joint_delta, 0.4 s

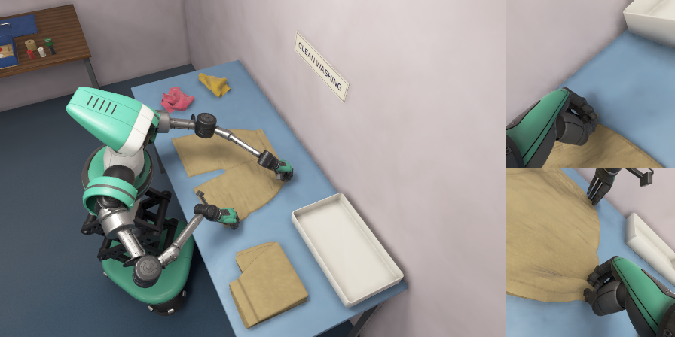R joints 76 54 -84 121 -134 58 -134, 473 -84 815, -1 0 -100, 87 49 -1, 1, tips 18 45 120, 21 61 125, 3 60 124, -12 58 122, -28 60 110. L joints 83 21 -78 54 39 -69 70, 722 187 816, 1 0 -100, -87 -49 -1, 0, tips 15 -47 120, 21 -60 125, 4 -59 124, -12 -57 122, -27 -58 109. Torso joints 204. Base. Camera 623 -987 2320, -3 63 -77, 100 7 2

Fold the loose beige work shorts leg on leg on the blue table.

R501492498490504504495499t502521490i499482493m501493497r500499500l500500500 L497499500498502500499500t504479489i500518493m500508497r500503499l500502500 B500500500
